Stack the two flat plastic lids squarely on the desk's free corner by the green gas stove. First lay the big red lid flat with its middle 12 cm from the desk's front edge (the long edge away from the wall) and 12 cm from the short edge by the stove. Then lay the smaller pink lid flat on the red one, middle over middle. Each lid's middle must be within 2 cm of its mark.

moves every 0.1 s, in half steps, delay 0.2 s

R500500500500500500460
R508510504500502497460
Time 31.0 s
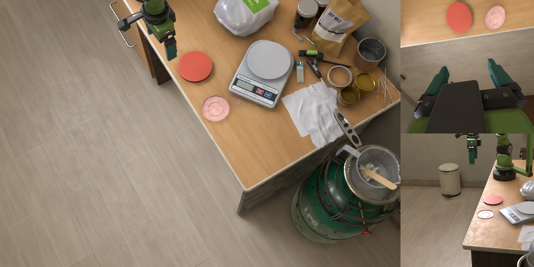C570 R464763415500600498555499416094e446701492

R519526511502506493460
R532546518506508488500
R544564524508512484500
R552574528510514480464
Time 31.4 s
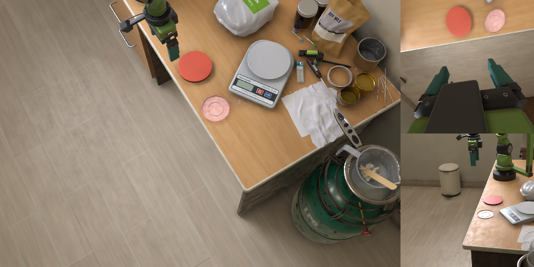C570 R467767416503600499552498415087e446701492

R556578530508516478500
R556580530508516478500
R556580530508516478500
R556578530508516478500
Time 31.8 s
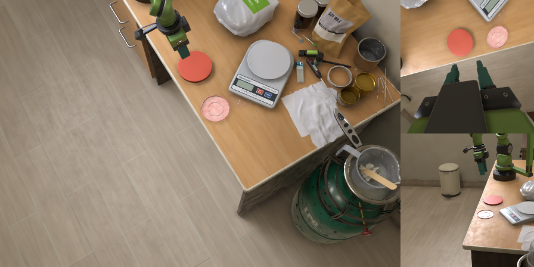C570 R478783422518598505542496409044e446702491

R558578529510516477500
R558578529510516477500
R556578530508516478500
R552572528507514479500
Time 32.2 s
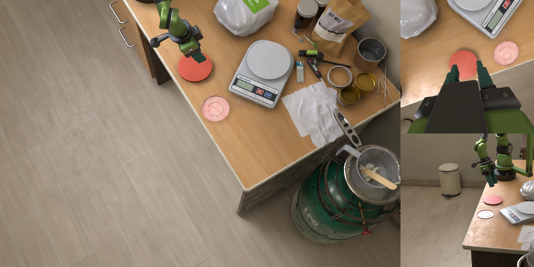C570 R491801429535593509530497405044e447704486

R546564523507512482500
R533548517505510486500
R521530511503506490500
R512516506504504495500
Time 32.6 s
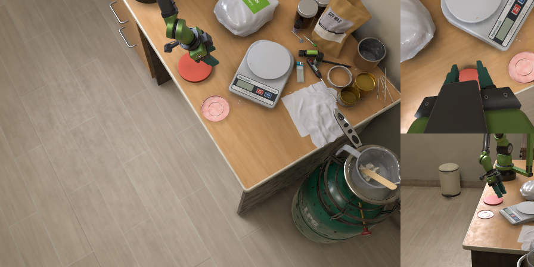C570 R501815434548587509521499402044e447709477

R507508502
hold
hold
R500502500
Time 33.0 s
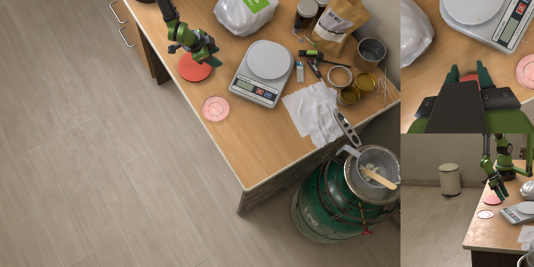C570 R504819436552585509517500401044e447712473

R500520500e505508491
R497536500e504518479
R482530496e491514482
R463514491e480506490
R453506491e476500498
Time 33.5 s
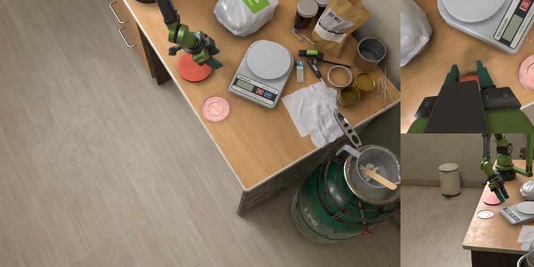C570 R504823436552585510517500402044e447714471

R449504494e476498501
R451500492e477498503
R450500491e477498503
R455500491e480498503
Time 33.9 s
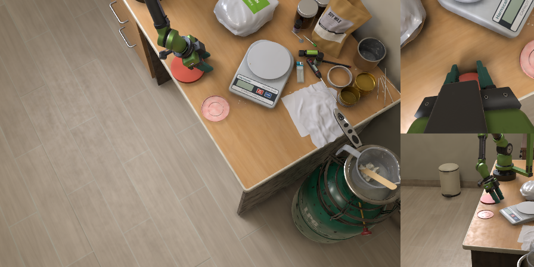C570 R495825434552585509517500402044e442714470

R464498493502502499500e484498502
R478482497508506497500
R487466500516508495500
R484460499525512490500
